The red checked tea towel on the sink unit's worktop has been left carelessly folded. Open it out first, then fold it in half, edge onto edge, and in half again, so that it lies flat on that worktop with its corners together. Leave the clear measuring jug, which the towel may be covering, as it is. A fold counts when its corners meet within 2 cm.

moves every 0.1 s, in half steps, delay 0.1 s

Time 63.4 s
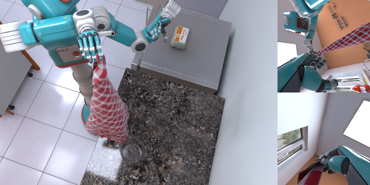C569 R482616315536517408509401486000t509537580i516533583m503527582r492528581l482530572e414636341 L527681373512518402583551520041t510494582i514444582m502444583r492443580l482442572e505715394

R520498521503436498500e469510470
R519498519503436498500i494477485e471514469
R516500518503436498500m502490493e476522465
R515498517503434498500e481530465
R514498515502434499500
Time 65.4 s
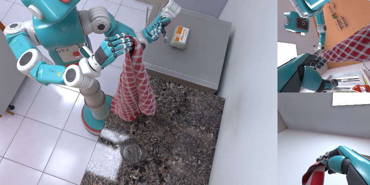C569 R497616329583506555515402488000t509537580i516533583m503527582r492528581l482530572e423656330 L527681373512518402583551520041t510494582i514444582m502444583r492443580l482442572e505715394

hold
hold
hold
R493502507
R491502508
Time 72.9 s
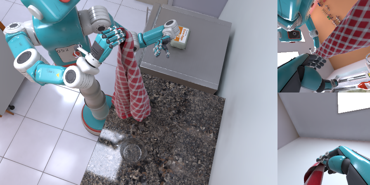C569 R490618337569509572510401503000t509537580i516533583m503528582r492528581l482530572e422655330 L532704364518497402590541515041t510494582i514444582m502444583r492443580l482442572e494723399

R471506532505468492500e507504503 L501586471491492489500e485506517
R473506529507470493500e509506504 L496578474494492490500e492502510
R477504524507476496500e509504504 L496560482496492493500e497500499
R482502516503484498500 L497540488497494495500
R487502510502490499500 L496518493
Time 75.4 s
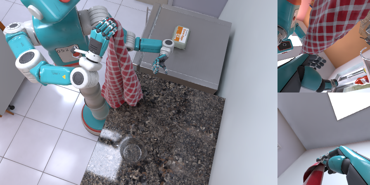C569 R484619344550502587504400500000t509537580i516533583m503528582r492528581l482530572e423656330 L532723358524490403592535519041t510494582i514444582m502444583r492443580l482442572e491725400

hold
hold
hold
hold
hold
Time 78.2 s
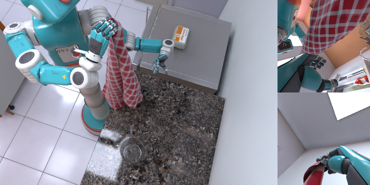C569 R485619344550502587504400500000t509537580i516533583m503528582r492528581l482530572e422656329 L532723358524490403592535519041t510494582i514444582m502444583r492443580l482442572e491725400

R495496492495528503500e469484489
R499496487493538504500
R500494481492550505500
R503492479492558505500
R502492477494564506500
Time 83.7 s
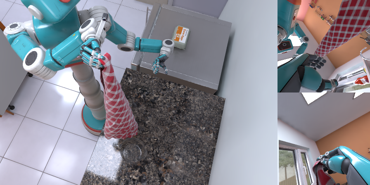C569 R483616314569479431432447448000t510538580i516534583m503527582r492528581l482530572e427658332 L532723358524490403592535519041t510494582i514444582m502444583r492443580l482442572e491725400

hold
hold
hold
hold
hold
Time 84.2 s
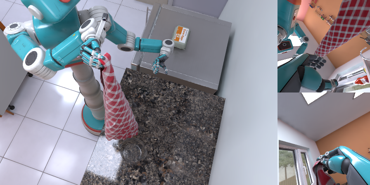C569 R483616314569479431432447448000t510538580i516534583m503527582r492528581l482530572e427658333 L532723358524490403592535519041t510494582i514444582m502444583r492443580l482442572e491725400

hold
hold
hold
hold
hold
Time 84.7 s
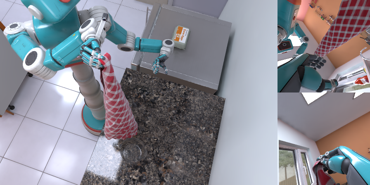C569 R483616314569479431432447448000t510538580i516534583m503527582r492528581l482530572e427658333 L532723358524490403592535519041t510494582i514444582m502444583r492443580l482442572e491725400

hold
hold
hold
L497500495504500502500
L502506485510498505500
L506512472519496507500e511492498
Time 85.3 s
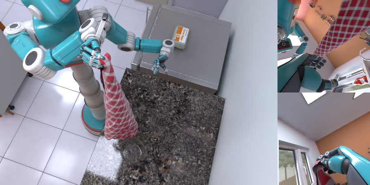C569 R483616314569479431432447448000t510538580i516534583m503527582r492528581l482530572e427658332 L533724356525494403591536521041t510494582i514444582m502444583r492443580l482442572e492725400

L509518461526494512500e512492500
L510524451533492512500e512492497
L512532443539488513500e515494493
L511542439544484510500e516492492
L513548438546480506500e516492492
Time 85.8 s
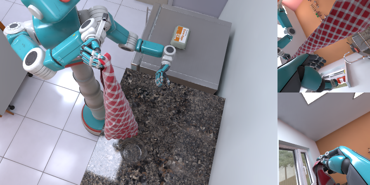C569 R483616314569479431432447448000t510538580i516534583m503527582r492528581l482530572e427657332 L537733343532526409584536540041t510494582i514444582m502444583r492443580l482442572e494723399

L512552440548476501500e516490492
L512554443546470495500e516490492
L509552447543468485500e516490492
L506544449535468476500e516490492
L502534454522470467500e516490492
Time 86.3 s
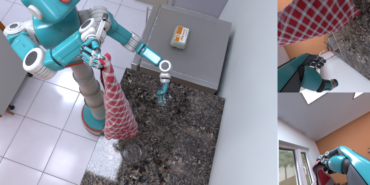C569 R483616314569479431432447448000t510538580i516534583m503527582r492528581l482530572e427657332 L541748328556553437571508570040t510494582i514444582m502444583r492443580l482442572e498721398

L492522458509474461500e515488493
L477510460497480457500e513490494
L462496462483490458500e512490497
L444486467471500461500e513490499
L424480477461512468500e514488500
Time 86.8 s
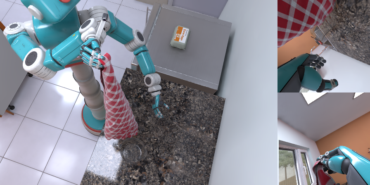C569 R483616314569479431432447448000t510538580i516534583m503527582r492528581l482530572e427657332 L536749317579525444560490580040t510494582i514444582m502444583r492443580l482442572e501719398

Ri494476484 L410478492455522476500e517486504
L399478509453534489500e518482506
L399482528455540500500e518482506
L401486545459544509500e518480506
L406488561463546516500e516482507
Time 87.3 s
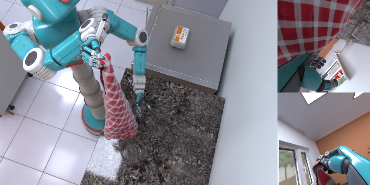C569 R483616314569479431432447448000t510538580i516534583m503527582r492528581l482530572e427657333 L511744320560493420580514559041t510494582i514444582m502444583r492443580l482442572e505715401

L414488570469548522500e514482508
L425488575475548528500e513484509
L437488577480546529500e511486507
L450486574485540528500e510486505
L461486567488534526500e508488505
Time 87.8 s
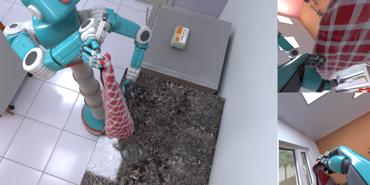C569 R483616314569479431432447448000t510538580i516534583m503527582r492528581l482530572e427657333 L492742339526484405589543517040t510494582i514444582m502444583r492443580l482442572e508710403

L469486557492528521500e506490506
L478488544494522518500e505494504
L484492531496514512500e503496501
L491496515499508506500
L494498506
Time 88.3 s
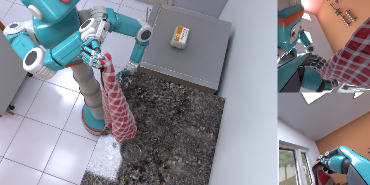C569 R483616314569479431432447448000t510538580i516534583m503527582r492528581l482530572e427657332 L487739349512483402583556500040t510494582i514444582m502444583r492443580l482442572e509708404

L497498502500500500500
hold
hold
hold
hold
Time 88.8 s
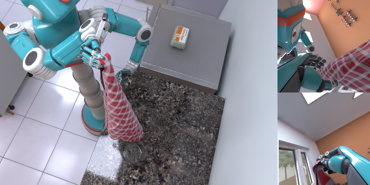C569 R483616314569479431432447448000t510538580i516534583m503527582r492528581l482530572e427657332 L487739349512483402583556500040t510494582i514444582m502444583r492443580l482442572e509708404

hold
hold
hold
hold
hold
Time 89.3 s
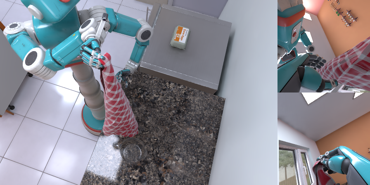C569 R483616314569479431432447448000t510538580i516534583m503527582r492528581l482530572e427657332 L487739349512483402583556500040t510494582i514444582m502444583r492443580l482442572e509708404

hold
R499498503498498504500 L490496499497500502500t500506500i500494501m500493500r500494500l500495498
R507498503493498511500e497490502 L478494495494498506500t500507500i500493501r500493500l500494498
R518498506486498523500e492478505 L463494490490496511500i500494500
R526498507481496533500e488470507 L449492487485496514500
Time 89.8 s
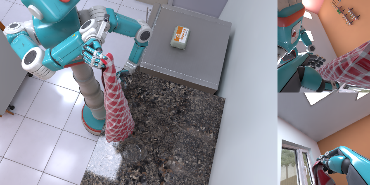C569 R486616314571482432438439451000t510538580i516534583m503527582r492528581l482530572e426655333 L484739347514480403580559499053t510500583i514437583m502438583r492437581l482437570e507711404

R534496509475494544500e486462511 L439488482481494519500
R540496511471494551500e486456518 L432484474477492524500
R537496514470498554500e488454526 L438480461474486526500
R532494520470500554500e493464526 L452476445469480526500
R524492530469504552500e496472524 L471472431466472528500
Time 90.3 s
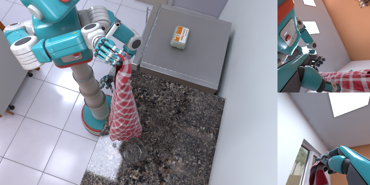C569 R496615317578499437474409468000t509539579i516533583m503528582r492528581l482530572e422644337 L469734339530463412567574492055t510501582i514437583m502437583r492436580l482436570e495723398

R517492534468506551500e496476524 L485468420464466529500
R511494533473508543500e498478523 L495468423468466527500
R507494531476506534500 L499470434473472521500
R504496526483504525500 L501478452481480514500
R500496519489504516500 L501486468487486510500
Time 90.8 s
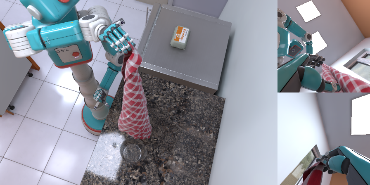C569 R500614324572511431507401491000t509539579i516533583m503528582r492528581l482530572e421639343 L469727321559452435553584486055t510501582i514437583m502437583r492436580l482436570e478729380

R497498511495502508500 L500492486493492507500
R497498507
L497498502500500500500
hold
hold
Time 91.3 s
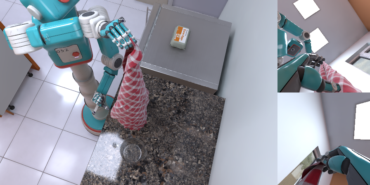C569 R500614325571512431510401493000t509539579i516533583m503528582r492528581l482530572e421638343 L469726319563452438551585486055t510501582i514437583m502437583r492436580l482436570e476729378

hold
hold
R494498499
hold
R496498500
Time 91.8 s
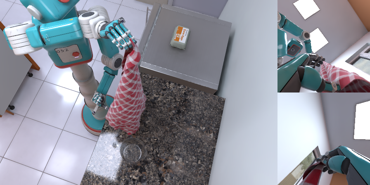C569 R500614324571512431510401493000t509539579i516533583m503528582r492528581l482530572e421639343 L469726319563452438551585486055t510501582i514437583m502437583r492436580l482436570e476729378

R497498502
hold
hold
hold
hold
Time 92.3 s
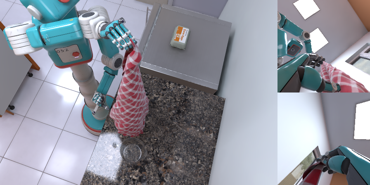C569 R500614324571512431510401493000t509539579i516533583m503528582r492528581l482530572e421639343 L469726319563452438551585486055t510501582i514437583m502437583r492436580l482436570e476729378

hold
hold
hold
hold
hold
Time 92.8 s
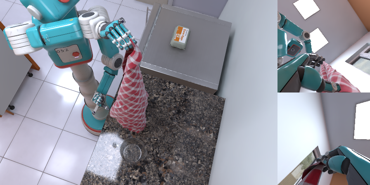C569 R500614324571512431510401493000t509539579i516533583m503528582r492528581l482530572e421639343 L469726319563452438551585486055t510501582i514437583m502437583r492436580l482436570e476729378

hold
hold
hold
hold
hold
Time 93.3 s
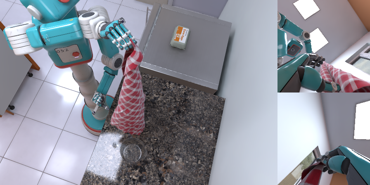C569 R500614324571512431510401493000t509539579i516533583m503528582r492528581l482530572e421639343 L469726319563452438551585486055t510501582i514437583m502437583r492436580l482436570e476729378

hold
hold
Ri494477485
hold
hold
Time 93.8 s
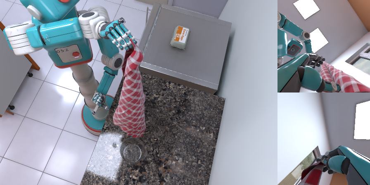C569 R500614324571512431510401493000t509539579i516533583m503528582r492528581l482530572e421639343 L469726319563452438551585486055t510501582i514437583m502437583r492436580l482436570e476729378

hold
hold
hold
hold
hold
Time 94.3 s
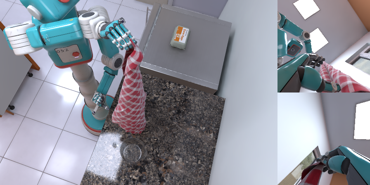C569 R500614324571512431510401493000t509539579i516533583m503528582r492528581l482530572e421639343 L469726319563452438551585486055t510501582i514437583m502437583r492436580l482436570e476729378

hold
hold
hold
hold
hold
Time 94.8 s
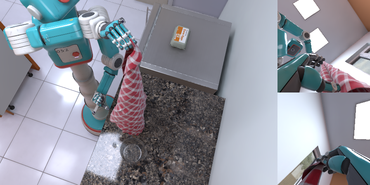C569 R500614324571512431510401493000t509539579i516533583m503528582r492528581l482530572e421639343 L469726319563452438551585486055t510501582i514437583m502437583r492436580l482436570e476729378

hold
hold
hold
hold
hold
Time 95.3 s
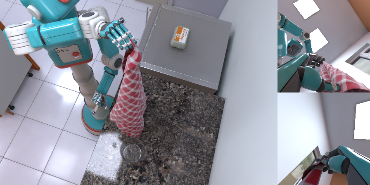C569 R500614324571512431510401493000t509539579i516533583m503528582r492528581l482530572e421639343 L469726319563452438551585486055t510501582i514437583m502437583r492436580l482436570e476729378

hold
hold
hold
hold
hold
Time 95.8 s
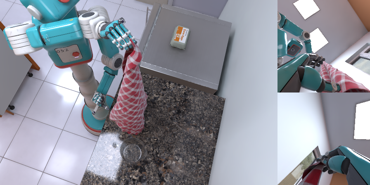C569 R500614324571512431510401493000t509539579i516533583m503528582r492528581l482530572e421639343 L469726319563452438551585486055t510501582i514437583m502437583r492436580l482436570e476729378

hold
L500498504497506502500
L504500507493512507500
L508500509488518515500
L511500510482526521500
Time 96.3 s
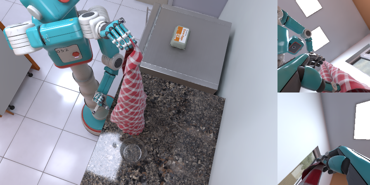C569 R500614324571512431510401493000t509539579i516533583m503528582r492528581l482530572e421639343 L470726319561452436547586480055t510501582i514437583m502437583r492436580l482436570e476729378

L515500512476534526500
L517502513474540530500
L522502512473544533500
L524502511474542530500
L524502504476536526500
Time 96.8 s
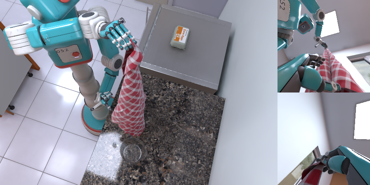C569 R500614324571512431510401493000t509539579i516533583m503528582r492528581l482530572e421639343 L476727322549452427508586449055t510501582i514437583m502437583r492436580l482436570e476728376

L526500496482528521500
L525498487489516512500
L520498483
L509498487498500501500
R495498503 L501498497
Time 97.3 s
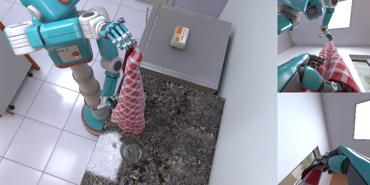C569 R500614324571512431510401493000t509539579i516533583m503528582r492528581l482530572e421639343 L482727318544450425492581441055t510501582i514437583m502437583r492436580l482436570e475727371

hold
hold
hold
hold
hold
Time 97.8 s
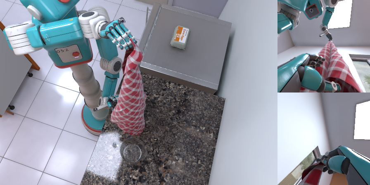C569 R500614324571512431510401493000t509539579i516533583m503528582r492528581l482530572e421639343 L482727319544450425492581441055t510501582i514437583m502437583r492436580l482436570e475727371

hold
hold
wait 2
L503494501t500496500i500505500m500505500r500504500l500503501
L510492496503500501500
Ri494477485 L511492495i500505500m500505500r500504500l500503501
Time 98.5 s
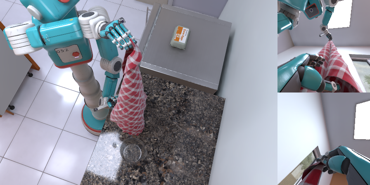C569 R500614324571512431510401493000t509539579i516533583m503528582r492528581l482530572e421639343 L483727318544451425492581442048t510499582i514440583m502441583r492439580l482439571e476727371

L511492498503502501500t500497500i500505500m500505500r500504500l500508501
L504490500t500497500i500505500m500505500r500504500l500508501
L501490502t500497500i500505500m500505500r500505500
L497490502t500497500i500505500m500505500r500505500l500505500
L497488502t500497500i500505500m500505500r500505500l500505500
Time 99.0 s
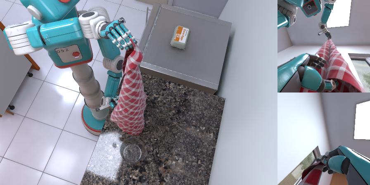C569 R500614324571512431510401493000t509539579i516533583m503528582r492528581l482530572e421639343 L485725317544452424491582443037t510495582i514447583m502447583r492445580l482447572e478727373

L498488504t500497500i500505500m500505500r500505500l500505500
L498490504t500496500i500505500m500505500r500505500l500505500
L497490502i500505500m500505500r500505500l500505500e497504507
L497490502t500496500i500505500m500505500r500505500l500505500e495504508
Lt500495500i500505500m500505500r500505500l500505500
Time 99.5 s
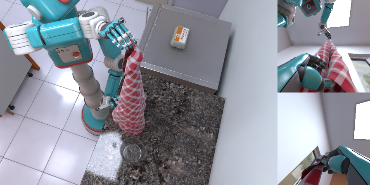C569 R500614324571512431510401493000t509539579i516533583m503528582r492528581l482530572e421639343 L485723317544452424491582443025t510490582i514455583m503455583r492453581l482455572e479727375

Lt500494500i500505500m500505500r500505500l500505500
Lt500494500i500505500m500506500r500506500l500505500
Lt500494500i500505500m500506500r500506500l500505500
Lt500494500i500505500m500506500r500506500l500505500
Lt500494500i500505500m500506500r500506500l500505500
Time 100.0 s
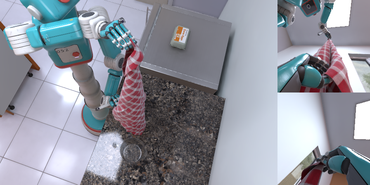C569 R500614324571512431510401493000t509539579i516533583m503528582r492528581l482530572e421639343 L485723317544452424491582443009t510482583i514462583m502463583r492461581l482463572e479727375

Lt500494500i500506500m500506500r500506500l500505500
Lt499493499i500506499m500506499r500506500l500505500
Lt499493500i500506499m500505500r500506499l501504500
Lt500493499i500505498r500505499l501503500
Lt500492499
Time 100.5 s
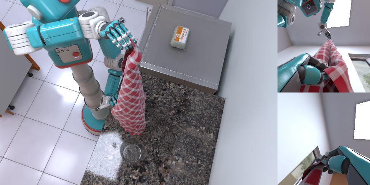C569 R500614324571512431510401493000t509539579i516533583m503528582r492528581l482530572e421639343 L485723317544452424491582443000t510477583i514468583m502469584r492470580l482469572e479727375

Lt501487497i499505498m501505498
Lt503473488i497513494m502508495
Lt506461475i496519488m503512492
Lt507459469i496522485m503514490
Lm503513491
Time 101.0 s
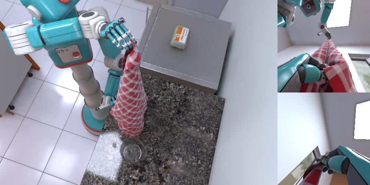C569 R500614324571512431510401493000t509539579i516533583m503528582r492528581l482530572e421639343 L485723317544452424491582443000t510475583i515467583m502470584r492471580l483470572e479727375

hold
hold
Lt507461470
hold
hold
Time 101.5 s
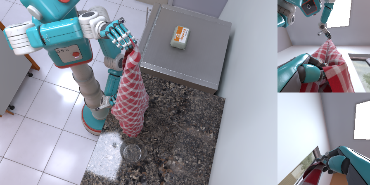C569 R500614324571512431510401493000t509539579i516533583m503528582r492528581l482530572e421639343 L485723317544452424491582443000t510474583i515467583m502470584r492471580l483470572e479727375

hold
hold
hold
hold
hold
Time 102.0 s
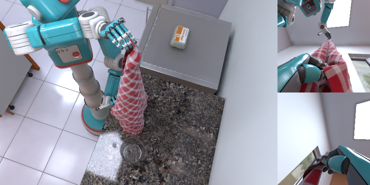C569 R500614324571512431510401493000t509539579i516533583m503528582r492528581l482530572e421639343 L485723317544452424491582443000t510474583i515467583m502470584r492471580l483470572e479727375

hold
hold
hold
hold
hold
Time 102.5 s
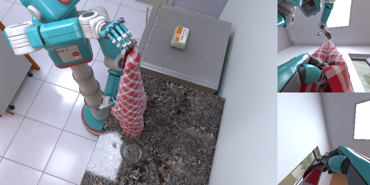C569 R500614324571512431510401493000t509539579i516533583m503528582r492528581l482530572e421639343 L485723317544452424491582443000t510474583i515467583m502470584r492471580l483470572e479727375

hold
hold
hold
Ri494477485
hold
